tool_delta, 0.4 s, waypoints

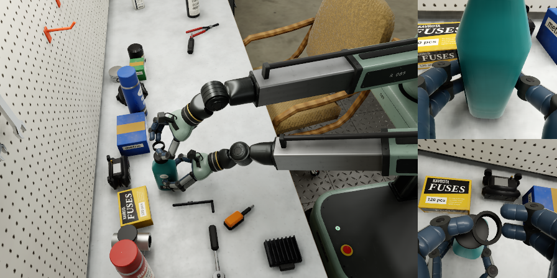R -195 758 599, -73 68 -9, -29 -18 94, 27, tips 0 -23 130, 12 21 131, -12 22 131. L -172 891 585, -92 38 -3, -3 0 100, 44, tips 0 33 145, 12 -28 146, -12 -28 146. Camera 945, -4 77 63, 100 5 0

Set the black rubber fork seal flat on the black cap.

R499485504500500500499t500501500i500500499m500499500 L501501500500500500485t500489497i500509498m500508498
